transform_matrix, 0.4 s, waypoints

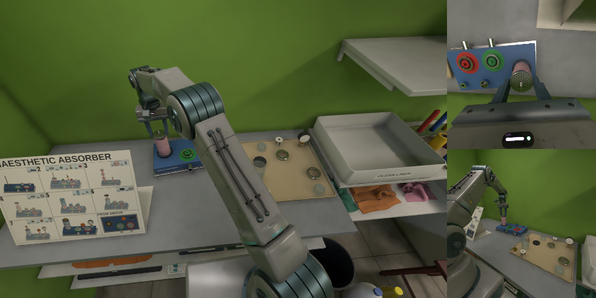R 637 304 168, -6 0 -100, -9 100 0, 49. Base. Camera 2 139 722, 67 -10 -73, -15 -99 0
matrix: -0.995 -0.087 -0.057 0.637 -0.087 0.996 -0.005 0.304 0.057 0.000 -0.998 0.168; gripper: 0.049
base: 0.000 0.000 0.000

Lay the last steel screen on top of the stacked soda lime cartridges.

matrix: -0.996 -0.088 -0.002 0.637 -0.088 0.996 -0.002 0.304 0.002 -0.002 -1.000 0.160; gripper: 0.039
base: 0.000 0.000 -0.001
